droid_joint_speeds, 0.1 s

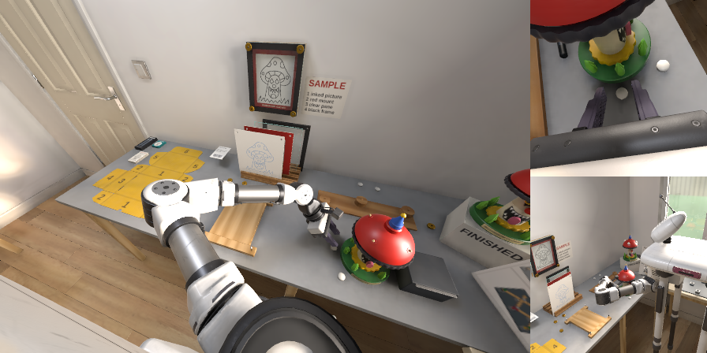R joints -65 92 107 123 62 45 58, 621 -111 838, -6 -67 -74, -99 12 -2, 38. Torso joints 619. Base. Head 18 43. Camera 249 26 1416, 70 23 -68, 31 -95 0

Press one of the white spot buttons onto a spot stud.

[0.03, -0.04, 0.10, -0.01, 0.07, -0.13, -0.12, 0.65, 0.005, 0.000, 0.000, 0.00, 0.00, 0.00]
